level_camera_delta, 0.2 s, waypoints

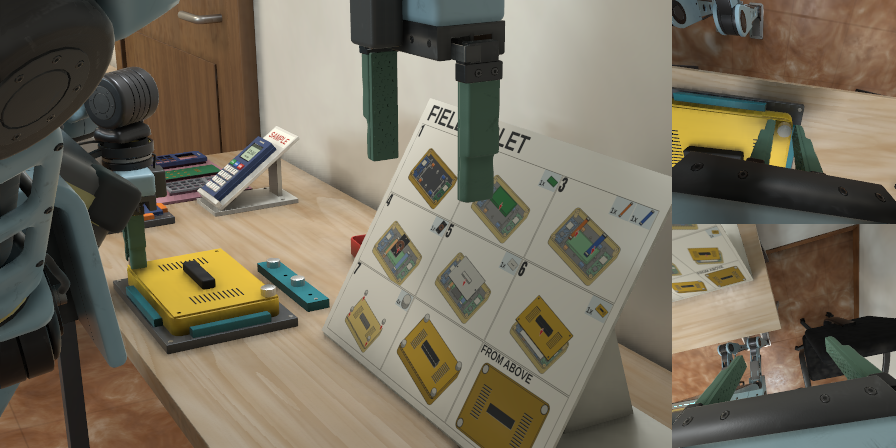R 52 182 696, 0 100 -1, 43 -1 -91, 110. L -278 472 1366, 0 100 0, -34 0 94, 25. Base. Camera 1283, -1 31 95, 100 3 0

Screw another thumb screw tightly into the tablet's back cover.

R500501500501500499500 L500500500501398500500 B500500500
